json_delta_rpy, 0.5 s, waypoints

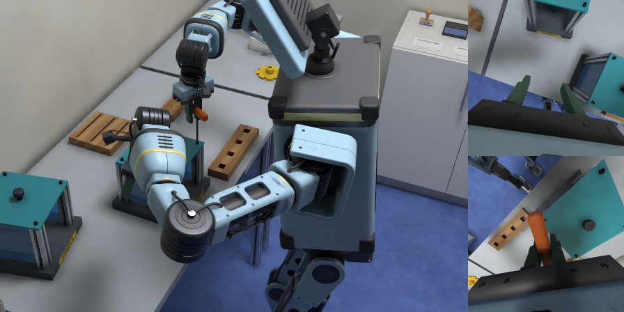R 356 -108 260, 1 -1 -100, 64 77 0, 17. L 429 239 282, 31 -1 -95, -5 -100 0, 60. Base. Camera -10 1374 1325, 13 -77 -62, -98 -19 3

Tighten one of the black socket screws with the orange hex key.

{"right": {"position": {"x": -6.0, "y": -4.9, "z": -1.0}, "rotation": {"roll": -0.2, "pitch": -0.1, "yaw": -22.2}, "grip": 0.00}, "left": {"position": {"x": -0.1, "y": 0.2, "z": 0.2}}, "base": {"forward": 0.0, "left": -0.2, "turn_left": 0.0}}
